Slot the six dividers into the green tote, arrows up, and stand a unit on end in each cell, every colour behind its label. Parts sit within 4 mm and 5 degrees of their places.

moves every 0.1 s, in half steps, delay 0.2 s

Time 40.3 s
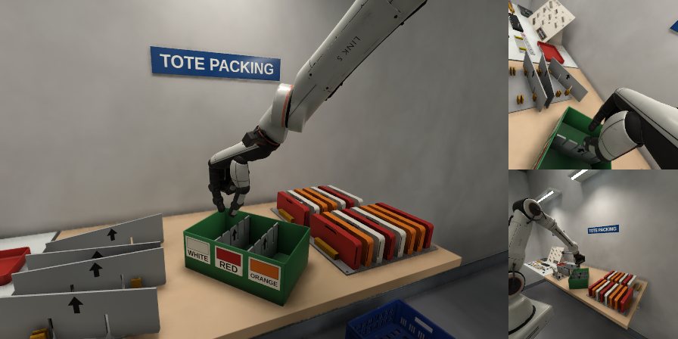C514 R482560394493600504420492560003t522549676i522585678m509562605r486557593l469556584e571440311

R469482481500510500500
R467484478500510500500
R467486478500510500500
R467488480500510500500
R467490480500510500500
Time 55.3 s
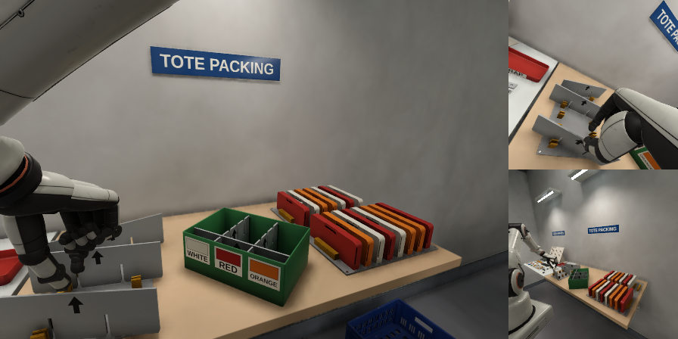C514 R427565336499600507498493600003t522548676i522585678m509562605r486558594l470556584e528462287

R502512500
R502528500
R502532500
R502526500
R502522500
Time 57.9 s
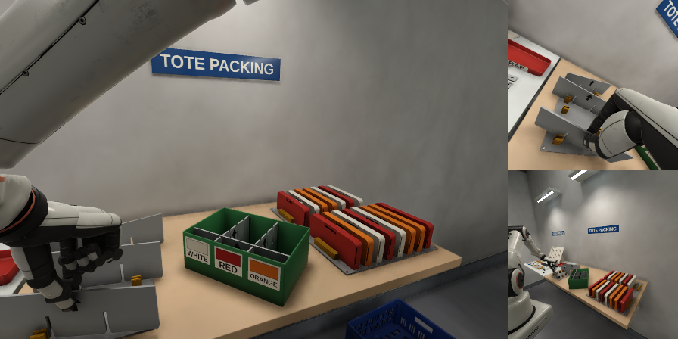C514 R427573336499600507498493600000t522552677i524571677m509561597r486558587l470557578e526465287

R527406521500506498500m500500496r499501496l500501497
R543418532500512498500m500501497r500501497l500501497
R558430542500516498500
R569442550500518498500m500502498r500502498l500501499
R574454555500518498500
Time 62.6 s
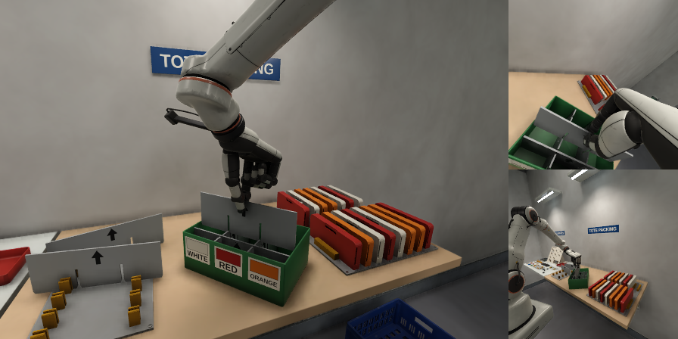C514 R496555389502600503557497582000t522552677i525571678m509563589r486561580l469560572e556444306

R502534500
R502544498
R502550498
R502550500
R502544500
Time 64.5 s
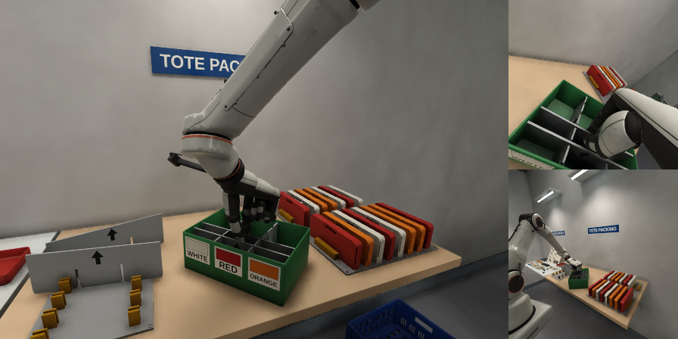C514 R496576389502600503557497582000t522551677i525572678m509563589r486561580l469560572e548451311

Rt501499499i500504501
Rt500493500i498516502m500499506r500500504l501498504
Rt499495500i498510500m500498510r500498505l500498504
Rt499499500m500499509r500495506l501497508
Rt499501500i499500499m500501506r500498507l500499505
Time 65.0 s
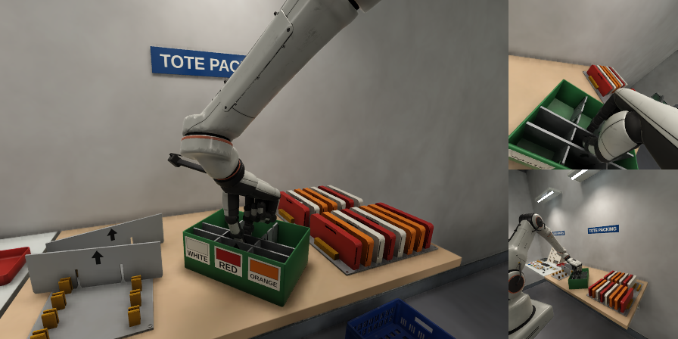C514 R496577389502600503557497582005t522546677i524582680m509562593r486560582l469558574e548451311

R502488498m500500503r500499506l500500504
R502470498m500500503r500501505l500500502
R502450498i500501500m500500503r500500503l501500502
R500436500t500502500m500500503r500500503l501500502
R488432498500496500500l501500502
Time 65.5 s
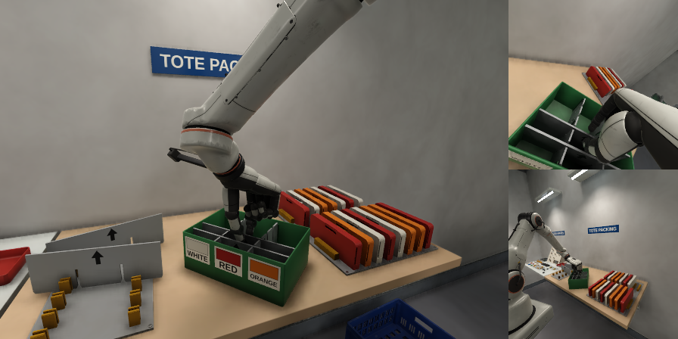C514 R496573388502600503557497582005t521546677i522584679m509562603r486557592l469557582e549450310

R467436492500490500500l500499501
R441444486500484500500m500500501l500499501
R422454481502478500500
R409466477502474500500
R405476476502474500500
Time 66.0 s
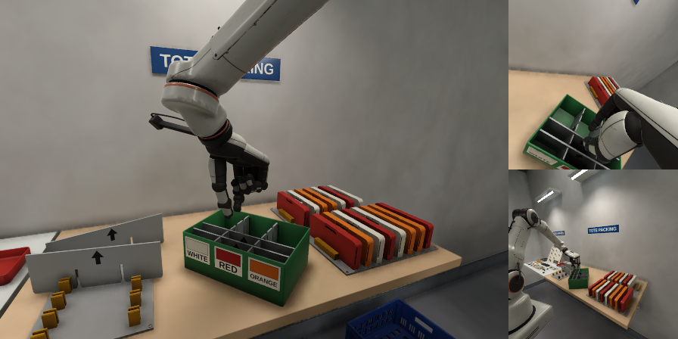C514 R488557387501600503551497586004t522548677i522585679m509562605r486557594l469556584e553446306

R403482476502472500500
R403486476502472502500
R401490475502472502500
R403494476502472502500
R403498476502472502500
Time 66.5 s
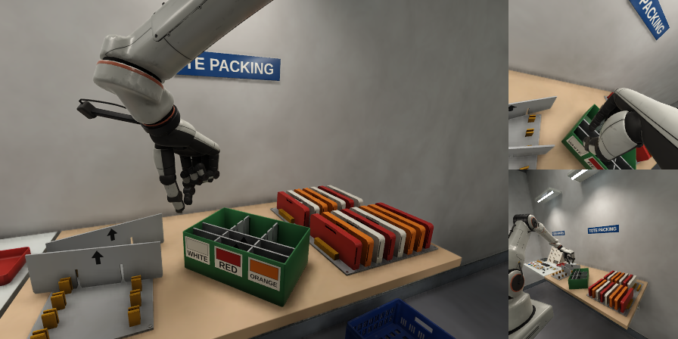C514 R461551381502600505528495596004t522548677i522585679m509562606r486557594l469556584e544451303

R400502477501472504500
R400508477501472504500
R402516478502472502500
R412528479502474502500
R428542484501478504500
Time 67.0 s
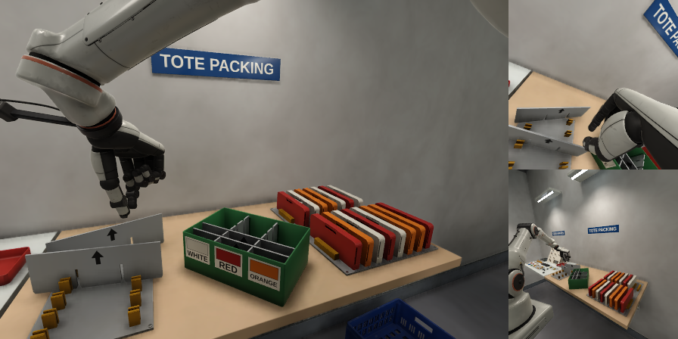C514 R431552373501600506499494600004t522548677i522585679m509562606r486557594l469556584e532463303

R451548490501486504500
R479548494501494504500
R494536499
R500516500499498504500
R502500500
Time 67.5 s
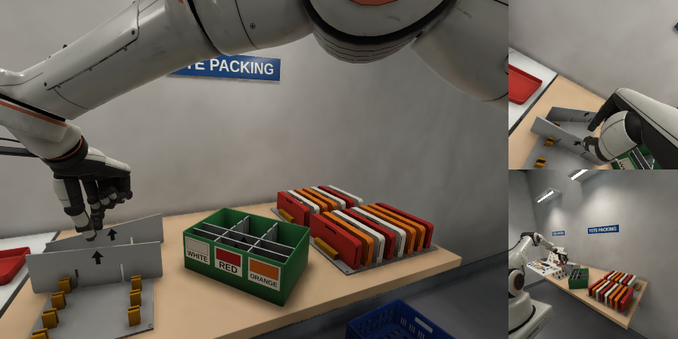C514 R416564370500600507485493599004t522548677i522585679m509562606r486557594l469556584e522476303

hold
hold
R504514501
R502528500
R502532500
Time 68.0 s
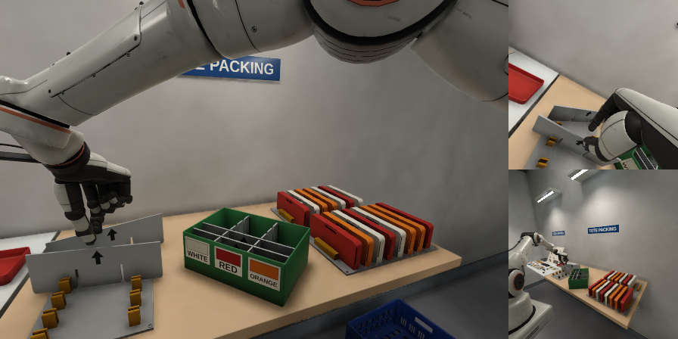C514 R415565370498600507485493599004t522548677i522585679m509562606r486557594l469556584e522476303

R502526500
R504522501
R504520501
R502516498
R502514498
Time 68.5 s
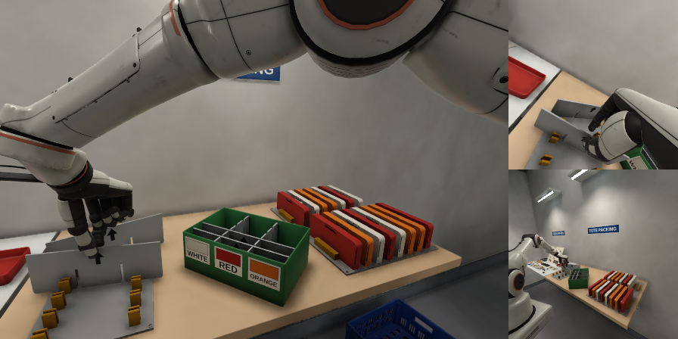C514 R416573370498600507485493599004t522548677i522585679m509562606r486557594l469556584e521479304

R502508500
hold
hold
Rt500503500i500495500
Rt500505500i501493500
Rt500505500i501493500
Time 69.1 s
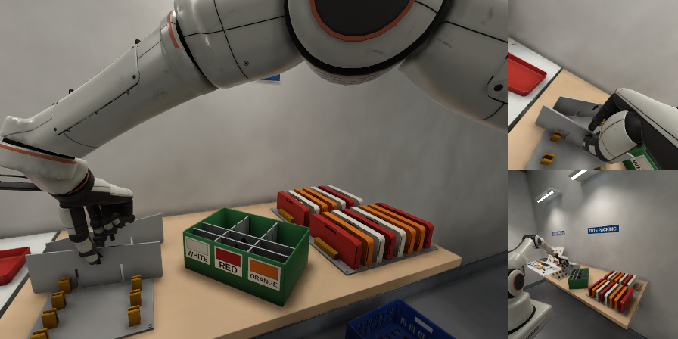C514 R415576370498600507485493599004t522548677i522585679m509562606r486557594l469556584e520481304

Rt500505500i501493500
Rt499505500
Rt500503500
Rt500506497i501492497m500500499r500500499l501500499
Rt501512495i502485494m500499495r500500496l501501496
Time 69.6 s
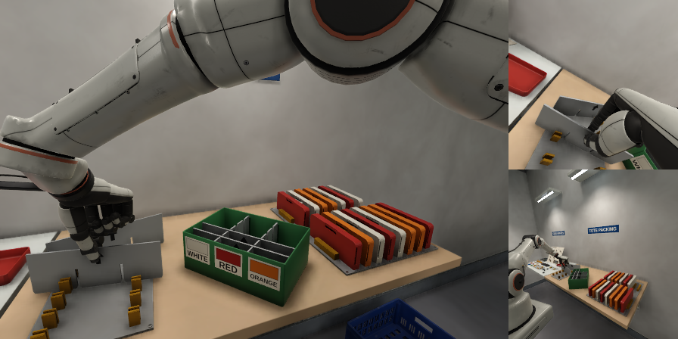C514 R415576370498600507485493599000t522554677i523576679m509562606r486557594l469556584e520481304

R502494498t502518493i503481492
R502470498i503483494m500500495r500500496l501501496
R504442499i503483494m500500495r500500496l501501497
R506416501r500500496l500501497
R512404502500502500500m500500496r500501496l500501497
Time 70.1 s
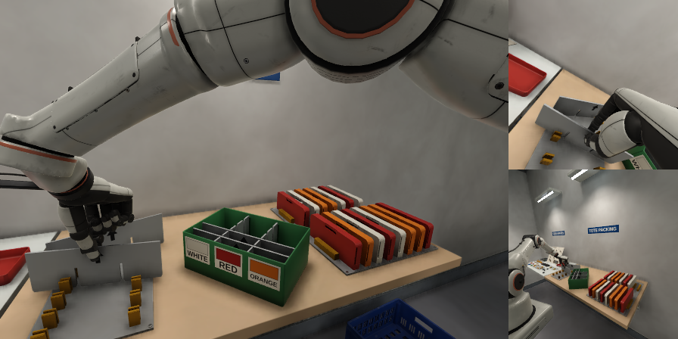C514 R415574370498600507485493599000t522555676i523574678m509561600r486557590l470557580e521480304

R527402509500508500500m500500496r499501496l500501497
R544410514498512500500
R564424519498516498500m500501496r500501496l500501497
R577438523498518498500
R587450527498522498500
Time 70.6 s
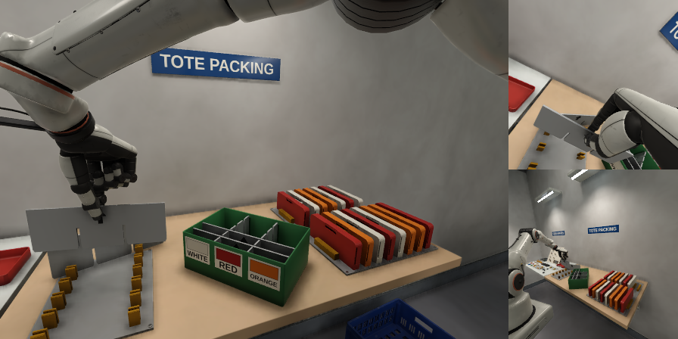C514 R421550372498600507490493599000t521555676i524574678m509561593r486558584l470559575e527468302

R595460528498524498500m500502498r499502499l500500499
R599470529501524496500
R599478529501524496500
R598484531499526496500r500502499
R598488531499526496500
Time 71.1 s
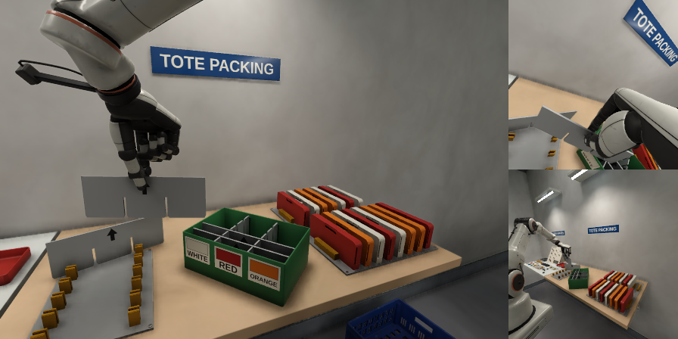C514 R441538378499600506508494600000t521555676i524574678m509564590r486559580l469559573e540454302

R602492531499526496500
R602494531499526496500
R602498531499526496500
R600504531499526496500
R598514531499526496500
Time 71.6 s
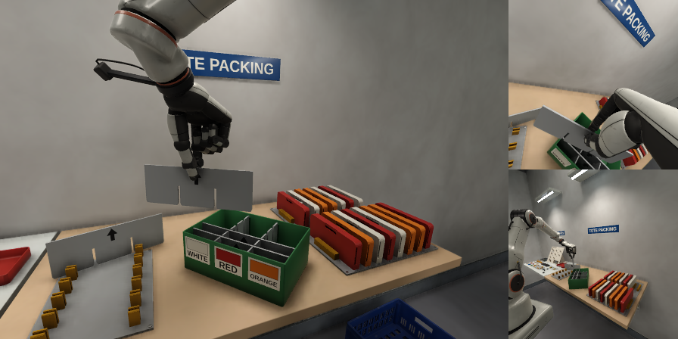C514 R470535387503600505533494594000t521555676i524574678m509564589r486561579l469559572e551446303

R595522528500524498500
R581536524500520498500
R558544516501514496500
R533548510501508496500
R514542502500504498500
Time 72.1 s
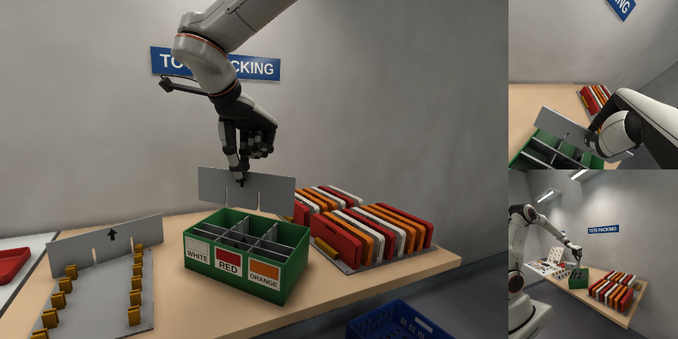C514 R495540394504600504553495585000t521555676i524574678m509564589r486561579l469559572e559442305

R506524499
hold
hold
hold
R500502500502500498500
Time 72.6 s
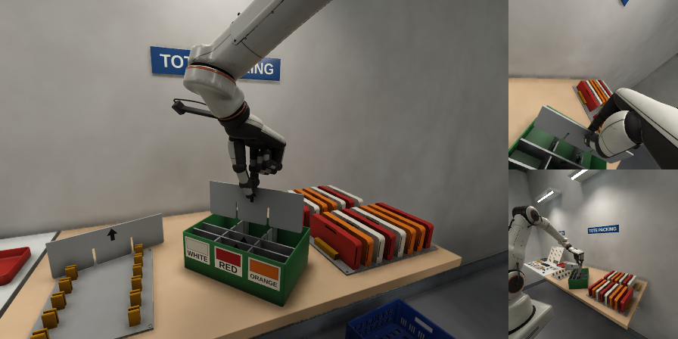C514 R500549396506600504556494583000t521555676i524574678m509564589r486561579l469559572e557444308

R498506500505500495500
R498506498505500495500
R500504498505500497500
hold
R502500500
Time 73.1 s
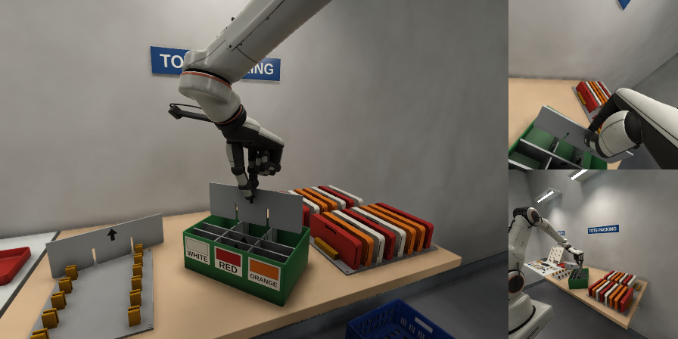C514 R499550396509599506556490582000t521555676i524574678m509564589r486561579l469559572e556445308

R502504500
R502510500500500498500
R500510502
R496508501498500498500
R498504502t503518494
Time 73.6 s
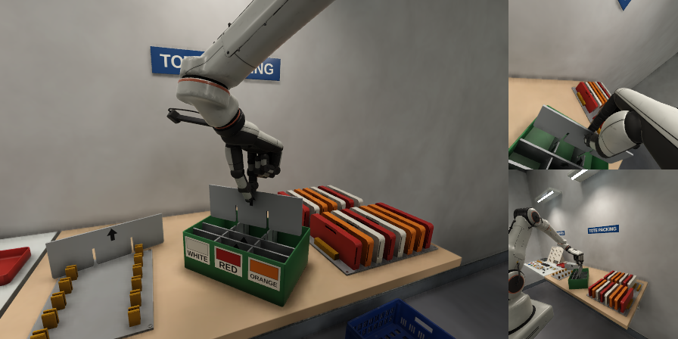C514 R499552396510599507556488582000t521555676i524574678m509564589r486561579l469559572e554446308

R500502502502500502500
R504504499503500505500
R507506495503500507500
R509504495503500507500
R509502495503500507500
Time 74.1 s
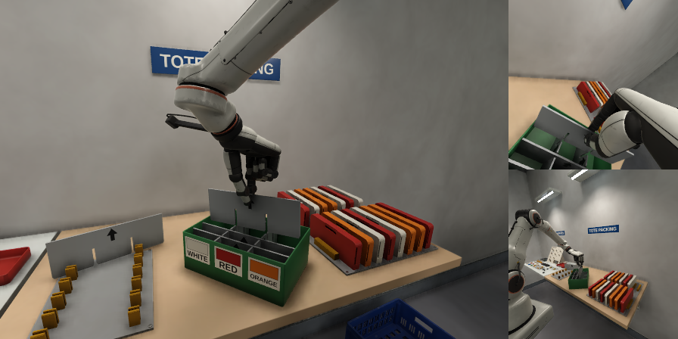C514 R498554396510599508556488582000t522555676i524574678m509564589r486561579l469559572e553447309

R507500497
R504498499
hold
hold
R502506500
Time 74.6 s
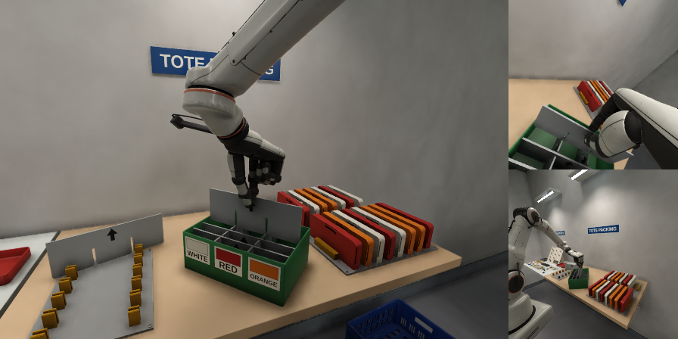C514 R499555396506599510556489582000t522555676i524574678m509564589r486561579l469559572e555445308

R504518501500500498500
R504528501
R502536498
R502544498
R502550498
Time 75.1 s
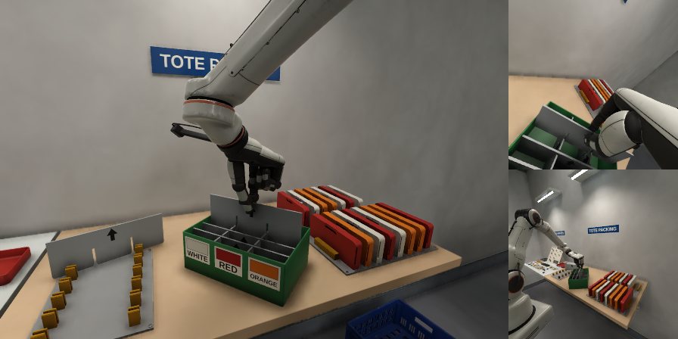C514 R499560396507599510556488582000t522555676i524574678m509564589r486561579l469559572e554446309

R502550498
R502544498
R502530500
R502518500
R502512500
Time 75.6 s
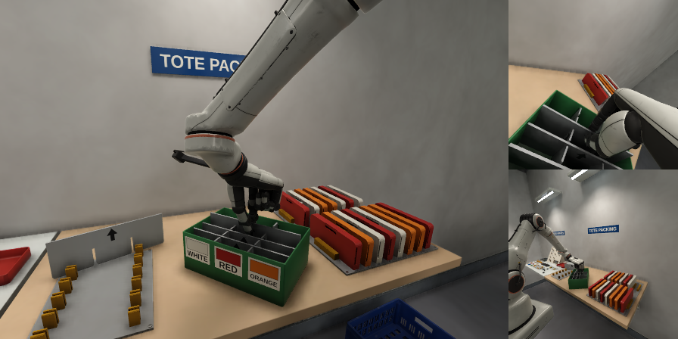C514 R499573396507599510556488582000t522555676i524574678m509564589r486561579l469559572e549451312

R502510498
R504506499
hold
hold
R502500500t502509497i501491497
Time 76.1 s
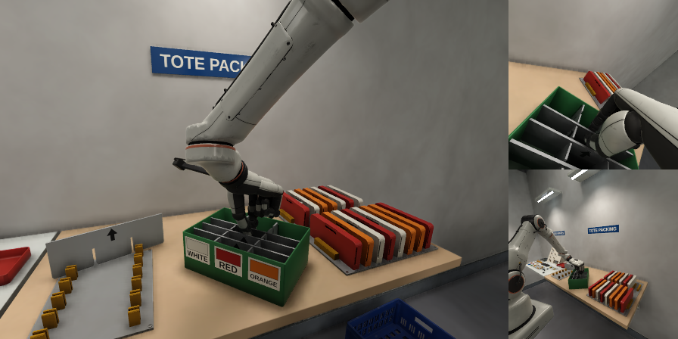C514 R499577396507599510556488582000t522555676i524574678m509564589r486561579l469559572e547453313

Rt501500500i500499500
Rt500499500i500501500
Rt500499500i500501500
Rt500498500i499506501
Rt500498499i499506500
R502500498t501495499i500505498m500498506r500497504l501498504
Rt500495500i498514499m500497510r500496505l500498504
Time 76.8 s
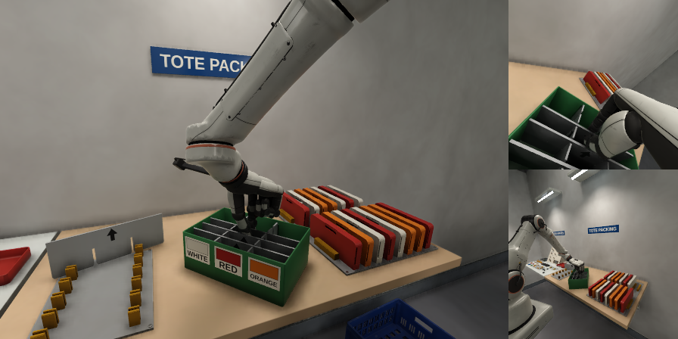C514 R499577396507599510556488582000t521552677i523574679m509564589r486561579l469559572e547453313

Rt500494501i499512499m500497507r500498508l501497508
Rt499493502i499506501m500500507r500499505
R500488498i500498500m500501507l501500504
R500470498t499493501i500497500m500502505r500500503l501500503
R500448498500498500500t500498501i500499500m499500503r500500506
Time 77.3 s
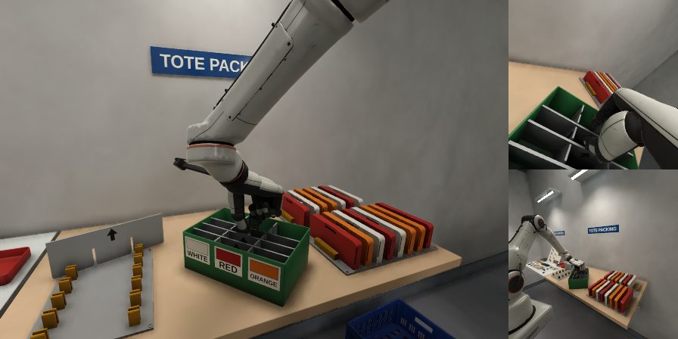C514 R500577396507599510556488582002t522550676i522587678m509561599r486558588l469556580e548453313

R498434498t500502500r500500503l500500503
R484432499500494500500r500500503l500500502
R460434499498484500500t500502500
R435442499498474500500
R419454499500466500500t500501500
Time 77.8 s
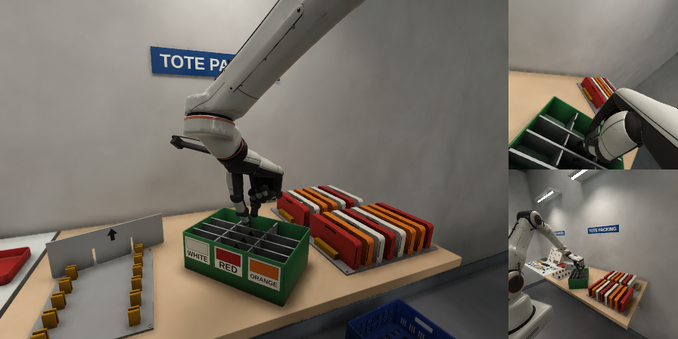C514 R498563396506599510554488583005t521547677i522584678m508562605r486557593l470556584e552448310

R409466499500462502500
R407474499498462502500
R407480499498462502500
R405482500499462504500
R405486498499462504500
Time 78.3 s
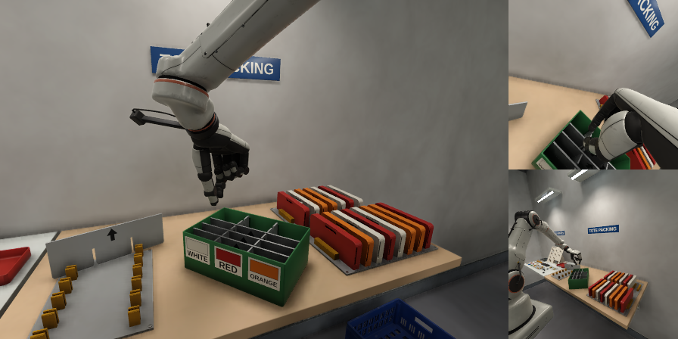C514 R475552396504599509526490596003t521548677i522584678m508562605r486557594l470556585e549449308

R407488499499462504500
R407492499499462504500
R407494501499462504500
R407498501499462504500
R407502501499460504500
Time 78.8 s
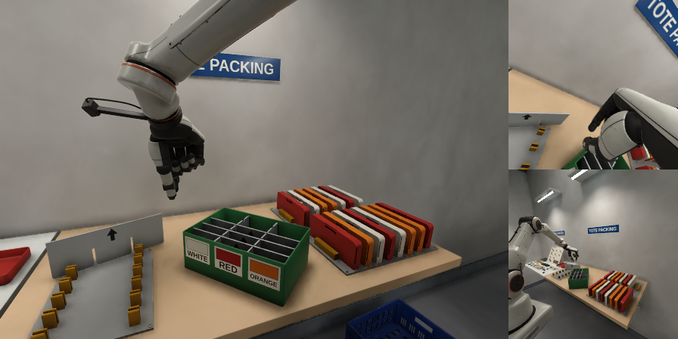C514 R451549395501600509494492599003t521548677i522584678m508562605r486557594l470556585e542455310

R407510501497462504500
R407518501497462506500
R415534502499464506500
R429550502499470506500
R451558502499480506500
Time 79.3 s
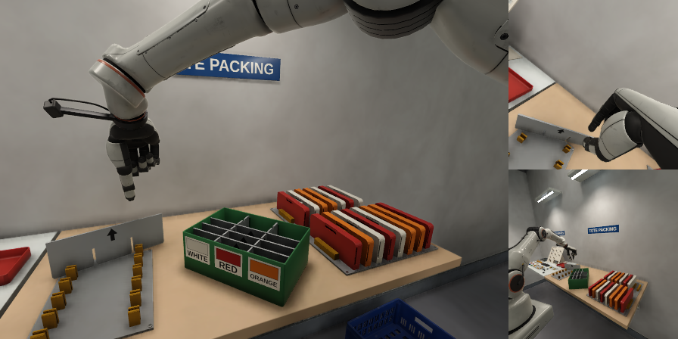C514 R421551395498600506455494589003t521548677i523584678m508562605r486557594l470556585e532470315

R475554502
R494538501499498504500
R502516500
R504502501
hold
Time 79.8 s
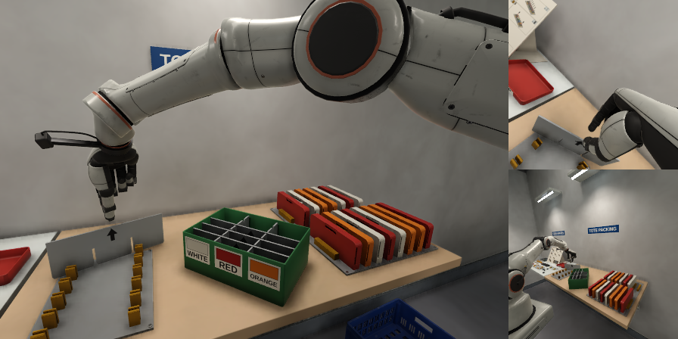C514 R409564395496600504441494581003t521548677i523584678m508562605r486557594l470556585e525485319

hold
hold
R504514501
R504528501502500500500
R504532501
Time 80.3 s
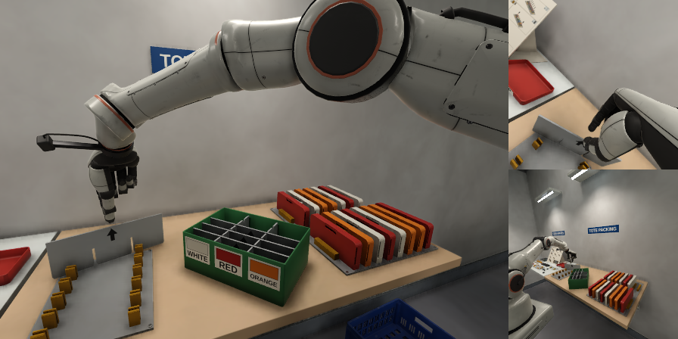C514 R409565395495600504441494581003t521548677i523584678m508562605r486557594l470556585e525485319

R502524498
R502520498
R502518498
R502518500
R504516501
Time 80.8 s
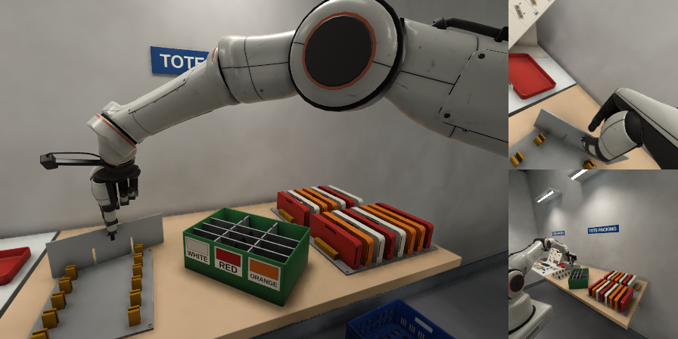C514 R409573395495600505442493581003t521548677i523584678m508562605r486557594l470556585e524487319

R504508501
hold
hold
Rt500506500i500495500
hold
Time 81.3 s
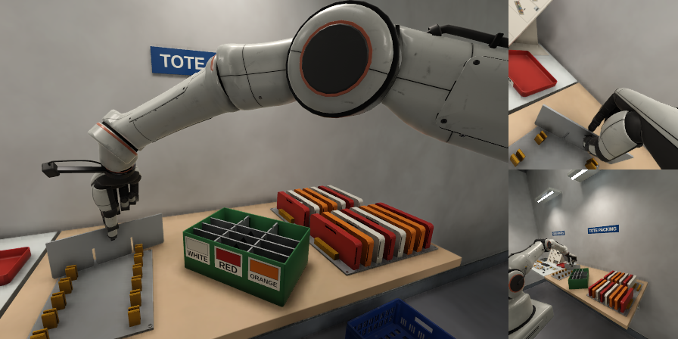C514 R409576395495600505442493581003t521548677i523584678m508562605r486557594l470556585e524489320

Rt500506500i500495500
Rt500506500i501495500
Rt500506500i501495500
Rt500503499i500497499r500500499
Rt501509496i502490496m501500497r500500497l500500497
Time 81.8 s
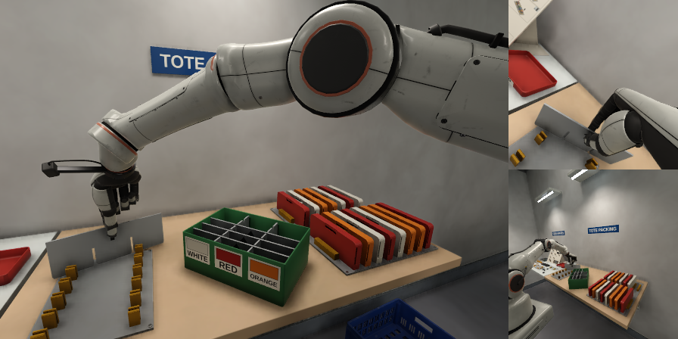C514 R409576395495600505442493581000t521556677i523578679m508562605r486557594l470556585e524489320

Rt502515494i503484494m501500495r500500496l501500496
Rt502517493i503484493r500500496l501501496
Rt501517494i502483494m500500495r500500496l501501496
Rm500500496r500500496l501501496
Rt502517494m500500496r500501496l501501497
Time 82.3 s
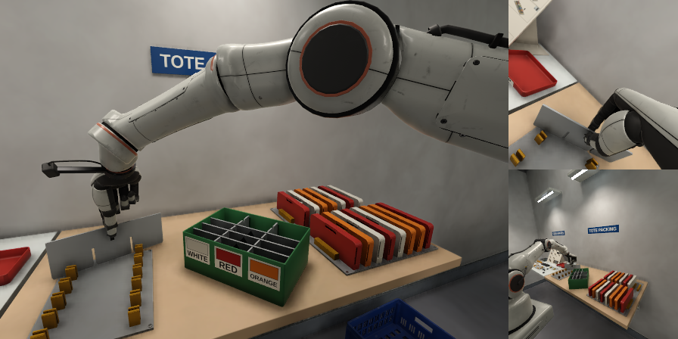C514 R409576395495600505442493581000t522557676i524576678m509562600r486557589l470556580e524489320

R502482498m500500496r499501496l500501497
R502454498m500500496r499501496l500501497
R506422499m500500496r499501496l500501497
R512402500500502500500m500501496r500501497l500501497
R528396503500508500500
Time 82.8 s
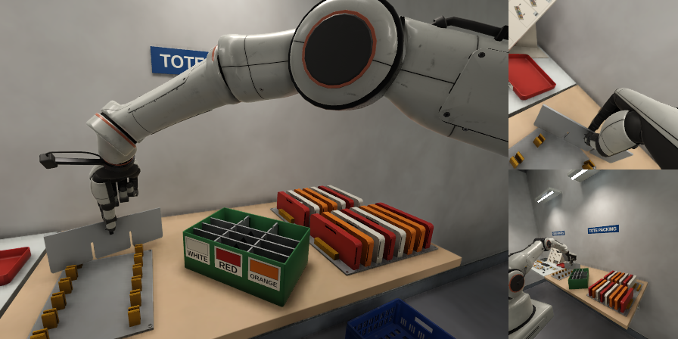C514 R409570395495600505442493581000t521557676i523576678m509562593r486558583l470558575e524487319

R548402504500516500500m500502498r500502498l500501499
R570416506500526498500
R586432506498532498500
R596448506498536498500
R602458509501538496500
